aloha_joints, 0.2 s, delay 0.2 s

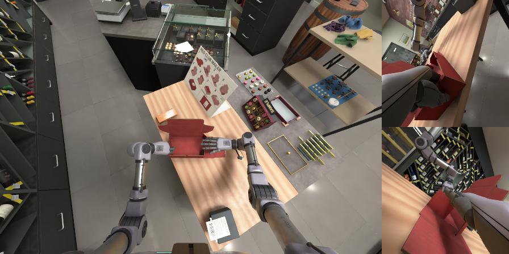R joints 17 11 57 85 -90 -110, 436 -136 889, 7 61 -79, -2 79 61, 30, tips 57 103 74, 30 142 98, 5 153 102, -20 145 97, -41 108 99. L joints -2 0 102 42 -83 -99, 423 155 919, 35 -8 -93, 6 100 -6, 4, tips 15 -52 122, 23 -72 125, 5 -71 124, -12 -43 55, -28 -40 51. Torso joints 639. Base. Head 0 66. Camera 220 1 1729, 41 0 -91, 0 -100 0
[-0.037, 0.008, 1.784, 0.736, -1.457, -1.721, 0.04, 0.015, -0.052, 0.122, 0.023, -0.072, 0.125, 0.005, -0.071, 0.124, -0.012, -0.043, 0.055, -0.028, -0.040, 0.051, 0.299, 0.190, 0.996, 1.489, -1.562, -1.913, 0.31, 0.057, 0.103, 0.074, 0.030, 0.142, 0.098, 0.005, 0.153, 0.102, -0.020, 0.145, 0.097, -0.041, 0.108, 0.099, 0.639, 0.000, 0.000, 0.000, 0.001, 1.153]

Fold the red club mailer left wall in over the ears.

[-0.036, -0.004, 1.753, 0.710, -1.450, -1.733, 0.00, 0.017, -0.067, 0.115, 0.023, -0.065, 0.124, 0.005, -0.064, 0.122, -0.012, -0.044, 0.056, -0.027, -0.039, 0.051, 0.182, 0.366, 1.193, 1.575, -1.566, -1.754, 0.30, 0.055, 0.104, 0.074, 0.030, 0.143, 0.097, 0.005, 0.153, 0.102, -0.020, 0.145, 0.097, -0.044, 0.119, 0.089, 0.638, 0.000, 0.000, 0.000, -0.001, 1.153]
